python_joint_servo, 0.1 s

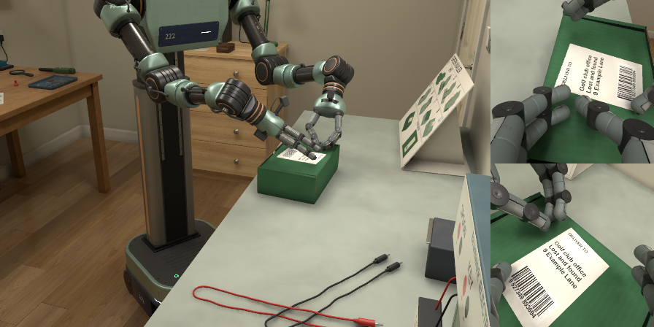R joints 42 -8 59 38 -74 12, 700 -4 103, 35 69 -63, 94 -27 23, 125, tips 0 -72 146, 12 70 146, -12 70 146. L joints 38 -2 68 36 -79 41, 692 76 98, 39 -61 -69, -80 -59 7, 4, tips 0 11 145, 12 -10 147, -12 -10 146. Torso joints 733. Base. Camera 1599 -843 601, -74 54 -41, 59 81 0
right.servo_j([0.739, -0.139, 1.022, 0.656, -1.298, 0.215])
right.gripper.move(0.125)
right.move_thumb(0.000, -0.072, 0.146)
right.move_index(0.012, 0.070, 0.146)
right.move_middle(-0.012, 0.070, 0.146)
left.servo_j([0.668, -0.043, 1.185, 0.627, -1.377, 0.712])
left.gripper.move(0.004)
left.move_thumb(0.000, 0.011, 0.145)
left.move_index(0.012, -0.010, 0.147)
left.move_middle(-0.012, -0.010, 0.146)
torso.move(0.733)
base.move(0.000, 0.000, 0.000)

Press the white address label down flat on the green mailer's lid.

right.servo_j([0.753, -0.124, 0.955, 0.666, -1.260, 0.155])
right.gripper.move(0.110)
right.move_thumb(0.000, -0.067, 0.147)
right.move_middle(-0.012, 0.069, 0.146)
left.servo_j([0.671, -0.045, 1.120, 0.624, -1.364, 0.702])
left.gripper.move(0.008)
left.move_middle(-0.012, -0.017, 0.151)
torso.move(0.731)
